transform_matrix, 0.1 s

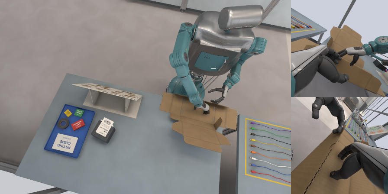R 480 6 878, 1 -3 -100, 10 99 -3, 57, tips 15 12 125, 20 84 125, 4 84 125. L 374 62 936, 35 -89 -30, -92 -38 4, 53, tips 15 -12 124, 22 -82 125, 4 -78 125. Base. Camera 979 -336 2056, -39 -7 -92, -24 97 3
right matrix: -0.995 0.100 0.009 0.480 0.100 0.995 -0.028 0.006 -0.012 -0.027 -1.000 0.878; gripper: 0.057; thumb: 0.015 0.012 0.125; index: 0.020 0.084 0.125; middle: 0.004 0.084 0.125
left matrix: 0.150 -0.925 0.350 0.374 -0.259 -0.379 -0.889 0.062 0.954 0.043 -0.296 0.936; gripper: 0.053; thumb: 0.015 -0.012 0.124; index: 0.022 -0.082 0.125; middle: 0.004 -0.078 0.125
base: 0.000 0.000 0.000

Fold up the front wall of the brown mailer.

right matrix: -0.996 0.095 -0.003 0.477 0.095 0.994 -0.053 0.004 -0.003 -0.053 -0.999 0.868; gripper: 0.060; thumb: 0.014 0.012 0.125; index: 0.020 0.089 0.125; middle: 0.004 0.084 0.126
left matrix: 0.203 -0.935 0.291 0.403 -0.332 -0.346 -0.878 0.063 0.921 0.081 -0.380 0.925; gripper: 0.056; index: 0.021 -0.082 0.125; middle: 0.005 -0.083 0.126
